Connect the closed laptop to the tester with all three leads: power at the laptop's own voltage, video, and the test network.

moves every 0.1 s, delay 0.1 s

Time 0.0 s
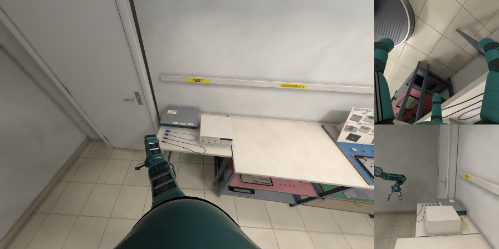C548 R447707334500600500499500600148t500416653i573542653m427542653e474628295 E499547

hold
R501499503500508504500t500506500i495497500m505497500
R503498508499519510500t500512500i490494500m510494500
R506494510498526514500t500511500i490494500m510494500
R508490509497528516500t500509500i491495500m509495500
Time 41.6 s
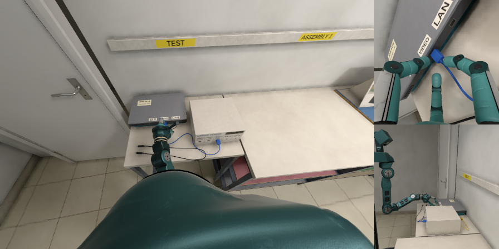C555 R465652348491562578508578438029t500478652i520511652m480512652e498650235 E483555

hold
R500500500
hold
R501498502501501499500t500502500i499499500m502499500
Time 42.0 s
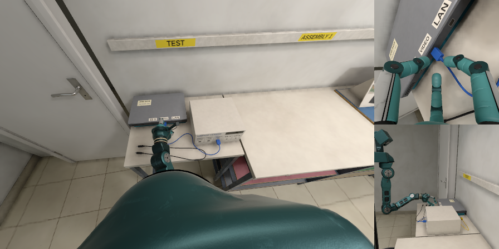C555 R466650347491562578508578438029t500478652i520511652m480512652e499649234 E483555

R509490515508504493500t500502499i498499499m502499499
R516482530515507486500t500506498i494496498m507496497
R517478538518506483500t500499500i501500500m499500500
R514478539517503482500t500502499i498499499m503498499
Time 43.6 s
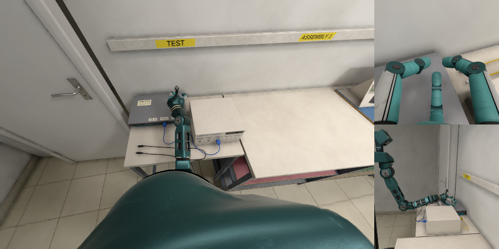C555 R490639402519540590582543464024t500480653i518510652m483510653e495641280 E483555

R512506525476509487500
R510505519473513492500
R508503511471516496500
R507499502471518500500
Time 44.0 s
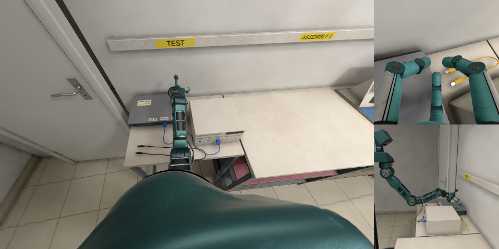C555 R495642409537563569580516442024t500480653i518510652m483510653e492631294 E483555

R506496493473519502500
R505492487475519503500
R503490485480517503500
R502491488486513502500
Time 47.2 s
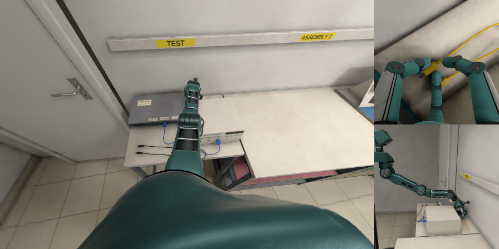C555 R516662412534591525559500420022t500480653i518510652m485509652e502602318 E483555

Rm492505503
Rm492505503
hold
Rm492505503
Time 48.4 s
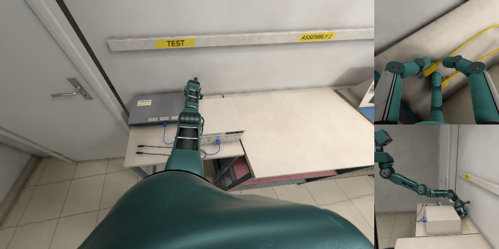C555 R516661413534591525559500420025t500480653i518510652m482511652e502601319 E483555

hold
R499509498m494504502
R499510497
R499511497
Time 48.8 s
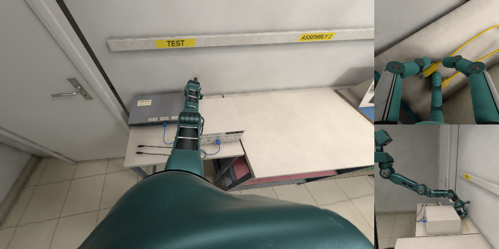C555 R516661413534591525560500420024t500480653i518510652m483510652e502601319 E483555

R499512498
hold
Rm492505503
hold
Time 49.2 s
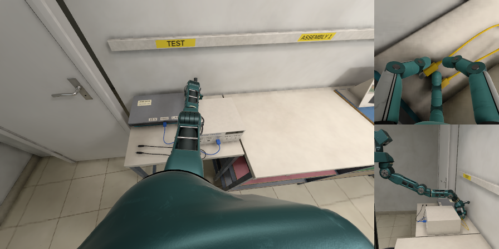C555 R516662413534591525559500420023t500480653i518510652m484509652e502601319 E483555

Rm491505504
Rm490506504
R500510498m489506504
R500505499
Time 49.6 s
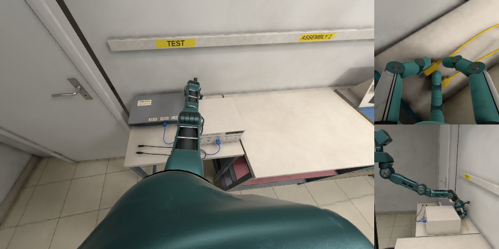C555 R516662413534591525559500420023t500480653i518510652m485509652e502601319 E483555

R500500500500500500500m489507504
R499499501501503501500m490506503
R496501501502506501500
R494502500502507501500m496502500
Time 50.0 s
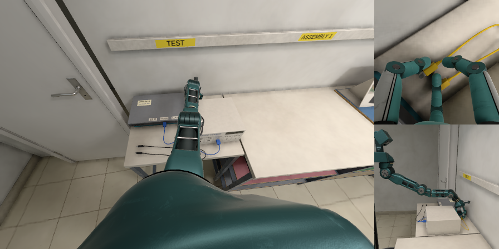C555 R516661413534591524556501417029t500480653i518510652m476514655e501601318 E483555

R495503499501506501500m499501500
R498503500m504497498
R499505501m507496498
R499505501m507496497
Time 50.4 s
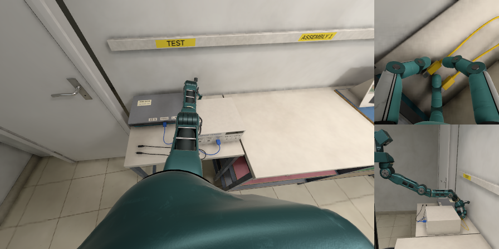C555 R514662412534591523551502414027t500479653i518510652m479512654e500601319 E483555

R500504501m505497498
R500503501
Rm502499500
hold
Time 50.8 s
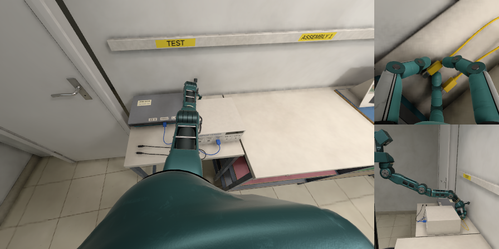C555 R514663413534591523552502414023t500479653i518510652m484510652e500600319 E483555

Rm500500501
hold
Rt500503499i498499500m501499500
Rt500506500i496498500m504498500
hold
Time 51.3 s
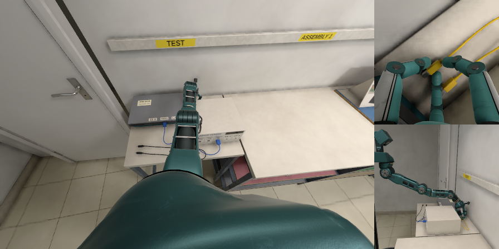C555 R514663413534591523552502414021t500481652i517510652m485509652e500600319 E483555

Rt500502500i498499500m501500500
Rt500504497i494496496m506496496
Rt500510494i487493492m513492492
Rt500513493i483490490m518490489
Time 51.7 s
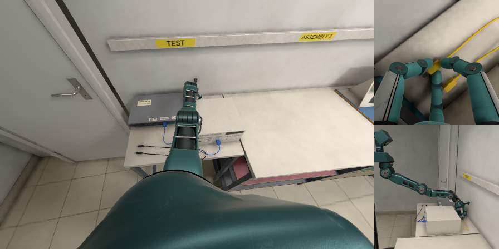C555 R514663413534591523552502414012t500485651i511506650m487507651e500600319 E483555

Ri488493493
Rt500512494
Ri489494494m517490490
Rt500512494
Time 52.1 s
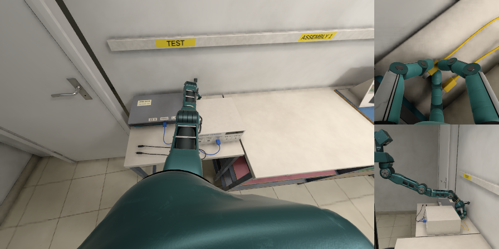C555 R514663413535591523552502414010t500486651i510506650m488507651e500600319 E483555

Rm517489489
hold
Rm517489489
Ri490494494m517489489
R500500500m516488489
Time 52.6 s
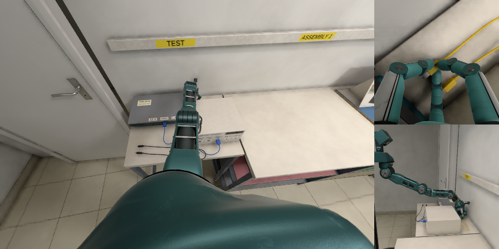C555 R514663413535591523552502414010t500486651i510506650m488507651e500600319 E483555

R500499500m516488489
R500497499m516488489
R500494499m516488489
R500491499m516488489
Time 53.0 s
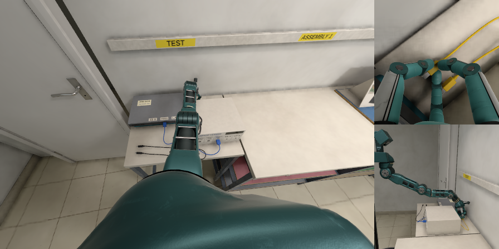C555 R514662412534591523552502414010t500486651i510506650m488507651e500602318 E483555

R500489499t499512494m516487489
R500488498t499512494m516487489
R501487498t499512494m516487489
R501487498t499512494i490495495m516487489
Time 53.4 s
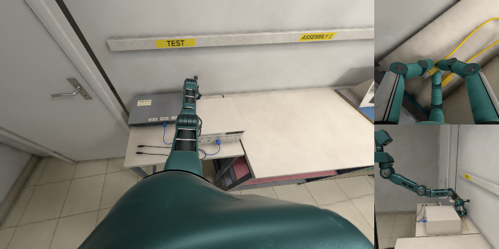C555 R514658412534591523552502414010t500486651i510506650m488507651e500603317 E483555

R500489498t499512494m516487489
R500494499t499512494m516486489
Rt499512493m516486488
Rt499512493i491495494m516486488
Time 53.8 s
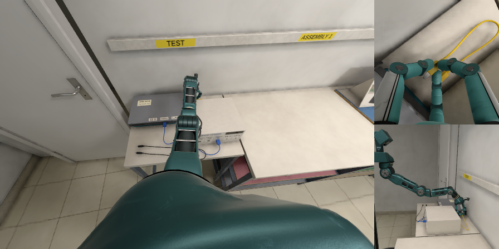C555 R514654411534591523552502414009t500486651i509505650m488507651e500605317 E483555

Rt499512493m516486488
R500494499t499512494m516486488
R500476496501501499500t499512494i491496495m516486488
R501460494t499512494m516485488
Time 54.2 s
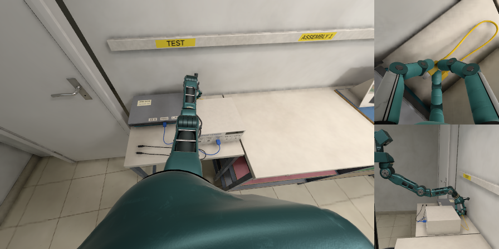C555 R515652411535591523551502414009t500486651i509505650m488507651e500605317 E483555

R501454493501500499500t499512494i492496495m516485488
R502453493501500499500t499512494i492496495m516485488
R501452494502500500500t499513494m516485488
R501450494502500500500t499513494m516485488
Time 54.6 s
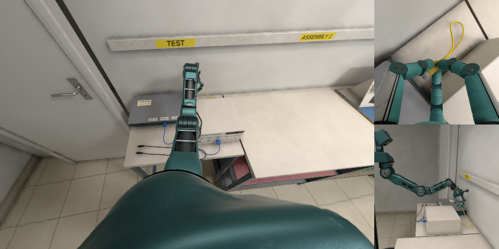C555 R515632408536590525551504414009t500486651i509505650m488507651e500605317 E483555

R500447493502500499500t499513493m516485487
R500444493503500499500t499513493i492496496m517484487
R499443493503500499500t499513493i492496496m517484487
R499442493504501500500t499512493i493496496m516484487
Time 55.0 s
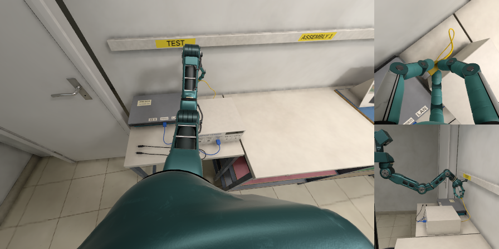C555 R515609405536588530552507415009t500486651i510506650m488507651e500599319 E483555

R499442494504501500500t499512493m516484487
R499442494505500499500t499512493i493497496m516484487
R498443494506500499500t499513493i493497496m516484487
R498444494507500500500t499513493i493497496m516484487
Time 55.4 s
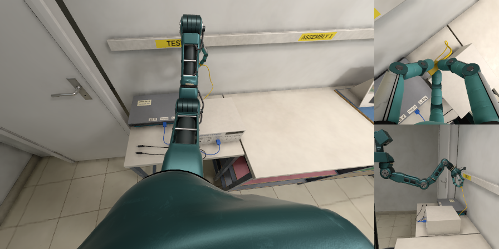C555 R515584403537586536551513415009t500486651i509505650m488507651e500588324 E483555

R498445495507501500500t499513494i493497497m516484487
R499446495507501500500t499512494i494497497m516484487
R498449495508500499500t499513494i494497497m516484487
R498452495509500499500t499513493i494497496m516483486
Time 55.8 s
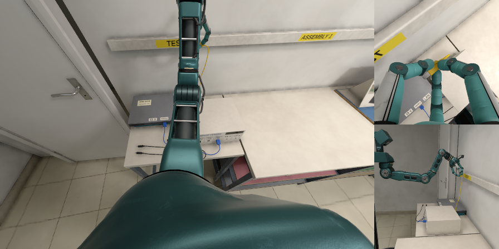C555 R514560401538581545550522417009t500486651i509505650m488507651e500575326 E483555

R497455496509501500500t499513493i494497497m516483487
R497457496509501500500t499513493i494498497m516483487
R497461496508500500500t499513493i494498497m515484487
R497464496508500500500t498512493i495498497m515483487
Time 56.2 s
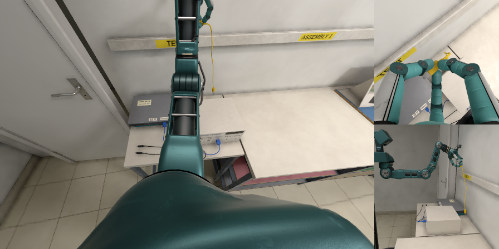C555 R513539399538574556550534420009t500486651i510506650m488507651e499563327 E483555

R497468497508500500500t498512493i495498497m516483487
R497473498507500499500t498512493i495498497m515483487
R498481499505500499500t498513494i495498498m515483487
R499489499t498513494i495498498m515483487
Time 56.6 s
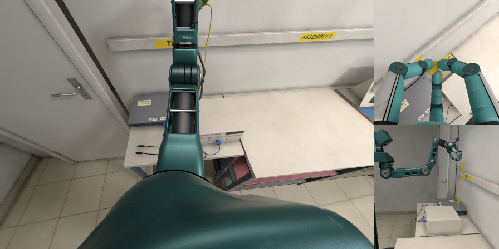C555 R512527398539568563550541424009t500486651i510506650m488507651e498557327 E483555

R500495499501501500500t498513494i495498498m515483487
Rt498513493i495498497m516483487
Rt498513493i495498497m516483487
Rt498513493i495498497m515483487
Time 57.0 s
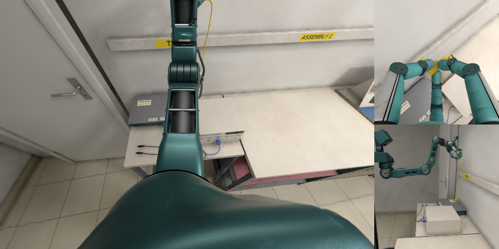C555 R512526398539567563550542424009t500486651i510506650m488507651e497557327 E483555

Rt498512493i495498497m515483487
Rt498512493i495498497m515483487
Rt498512494i495498498m515483487
Rt498513493i495498498m515483487
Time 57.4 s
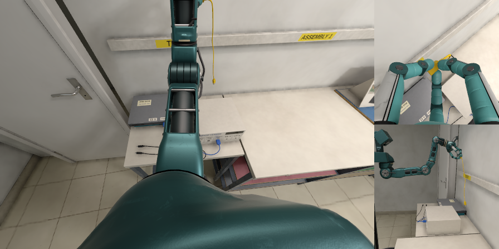C555 R512526398539567563550542424009t500486651i510506650m488507651e497557327 E483555

Rt498513493i495498498m515483487
Rt498513493i495498498m515483487
Rt498513494i495499498m515483487
Rt498513494i495499498m515483487
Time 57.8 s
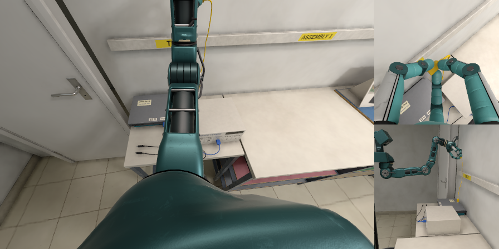C555 R512526398539567563550542424009t500486651i510506650m488507651e497557327 E483555

Rt498513494i495499498m515483487
Rt498513493i495499498m515483487
Rt498513493i495499498m515483487
Rt498513493i495499498m515483487
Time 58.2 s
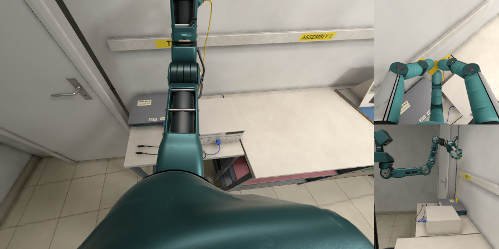C555 R512526398539567563550542424009t500486651i510506650m488507651e497557327 E483555

Rt498512493i496499498m515483487
Rt498512493i496499498m515483487
Rt498512493i496499497m515483487
Rt498513493i496499498m515483487
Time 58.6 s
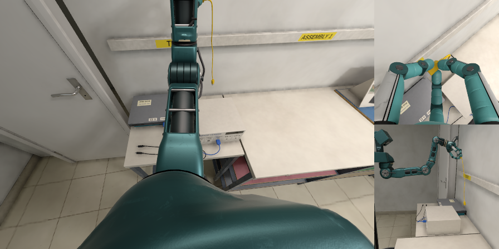C555 R512526398539567563550542424009t500486651i510506650m488507651e497557327 E483555

Rt498513493i496499498m515483487
Rt498512493i495499498m515483487
Rt498512494i495499499m515483488
Rt498512493i496499498m515483487
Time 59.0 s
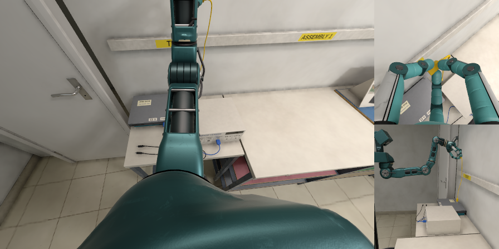C555 R512526398539567563550542424009t500486651i510506650m488507651e497557327 E483555

Rt498513493i496499498m515483487
Rt498513493i496499498m515483487
Rt498513494i496499498m515483487
Rt498512494i496499498m515483487
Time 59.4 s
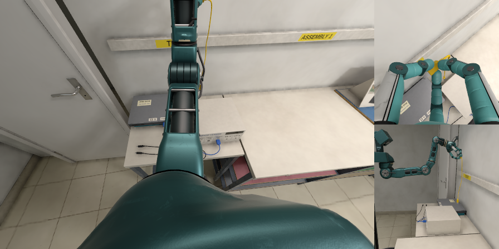C555 R512526398539567563550542424009t500486651i510506650m488507651e497557327 E483555

Rt498512493i496499498m515483487
Rt498513493i496499498m516483487
Rt498513493i496499498m515483487
Rt498512493i496499498m515483487
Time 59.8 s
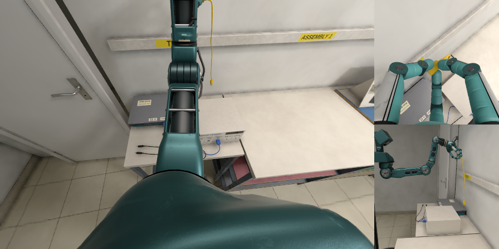C555 R512526398539567563550542424009t500486651i510506650m488507651e497557327 E483555

Rt498512494i496499499m515483488
Rt498512493i496499498m515483487
Rt498513494i496499499m515483487
Rt498513493i496499498m515483487
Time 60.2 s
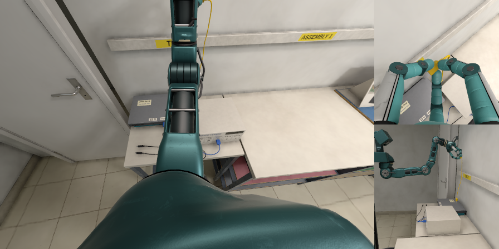C555 R512526398539567563550542424009t500486651i510506650m488507651e497557327 E483555

Rt498513493i496499498m515483487
Rt498513493i496499498m515483487
Rt498513494i496499499m515483487
Rt498513494i496499499m515483487
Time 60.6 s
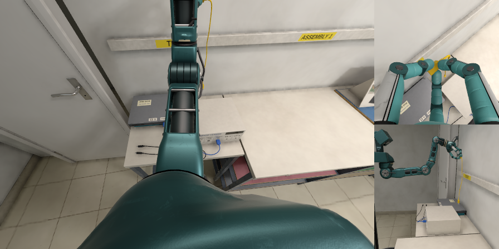C555 R512526398539567563550542424009t500486651i510506650m488507651e497557327 E483555

Rt498513493i496499498m515483487
Rt498513493i496500498m515483487
Rt498513493i496500498m516483487
Rt498512493i496500498m515483487
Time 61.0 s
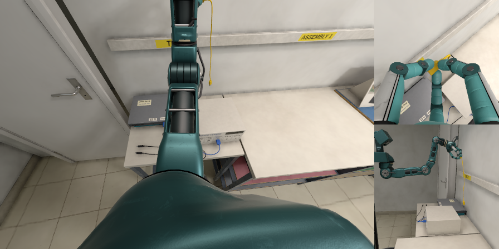C555 R512526398539567563550542424009t500486651i510506650m488507651e497557327 E483555

Rt498512493i496500498m515483487
Rt498512493i496500498m515483487
Rt498513493i496500499m515483487
Rt498513494i496500499m515483487
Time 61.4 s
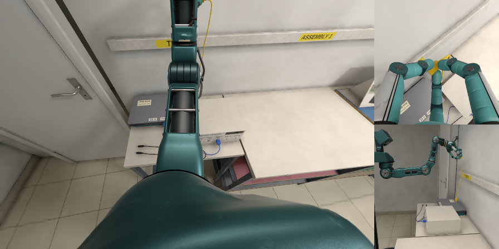C555 R512526398539567563550542424009t500486651i510506650m488507651e497557327 E483555

Rt498512494i496500499m515483487
Rt498513494i496500499m515483487
Rt498513493i496500499m516483487
Rt498513493i496500499m516483487
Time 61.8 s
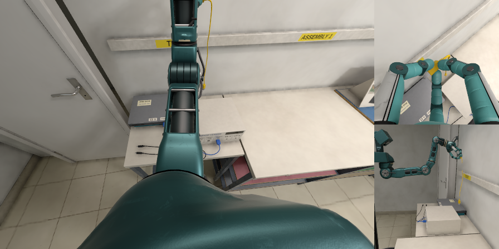C555 R512526398539567563550542424009t500486651i510506651m488507651e497557327 E483555

Rt498513493i496500498m515483487
Rt498513493i496500498m515483487
Rt498513493i496500498m515483487
Rt498513493i496500499m515483487
